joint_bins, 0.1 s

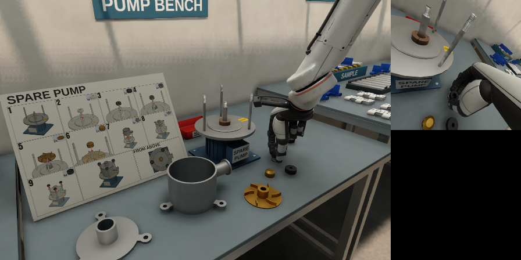R joints -18 23 137 -89 42 134, 490 12 31, -1 0 -100, 57 -82 0, 23, tips 21 44 177, 34 88 178, 9 89 178, -14 61 79, -32 60 72. Torso joints 542. Base. Camera 215 708 426, 61 -68 -41, -75 -66 -1

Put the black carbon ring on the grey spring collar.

128 128 128 128 128 128 41 128 125 128 128 129 128 128 130 128 128 128 128 128 128 128 128 128 128 128
